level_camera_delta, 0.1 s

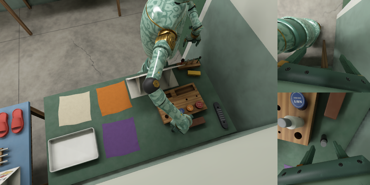R 256 1095 195, 0 100 1, 74 0 -67, 59. L 471 1153 965, 0 100 0, 100 0 5, 110. Base. Camera 2000, 0 92 39, 100 0 0

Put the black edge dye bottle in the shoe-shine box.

R499511499500500500493 L500500500 B500500500
